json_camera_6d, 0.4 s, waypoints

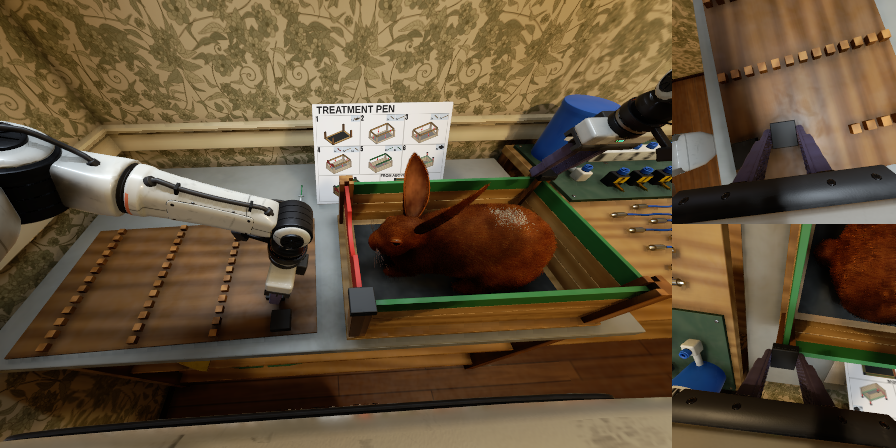R 556 -141 593, -1 31 95, -100 4 -3, 43. L -143 158 543, -29 61 74, 3 -77 64, 43. Base. Head -3 50. Camera 1341, 0 -64 -77
{"right": {"position": [0.556, -0.141, 0.593], "rotation": [0.044, 0.952, -0.304, -0.999, 0.037, -0.028], "gripper": 0.043}, "left": {"position": [-0.143, 0.158, 0.543], "rotation": [-0.956, -0.210, -0.206, 0.030, -0.766, 0.643], "gripper": 0.043}, "base": [0.000, 0.000, 0.000], "head": [-0.053, 0.871]}

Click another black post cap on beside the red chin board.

{"right": {"position": [0.556, -0.142, 0.590], "rotation": [0.053, 0.949, -0.311, -0.998, 0.045, -0.036], "gripper": 0.058}, "left": {"position": [-0.143, 0.158, 0.543], "rotation": [-0.955, -0.211, -0.207, 0.030, -0.766, 0.642], "gripper": 0.033}, "base": [-0.001, 0.000, 0.000], "head": [-0.051, 0.869]}
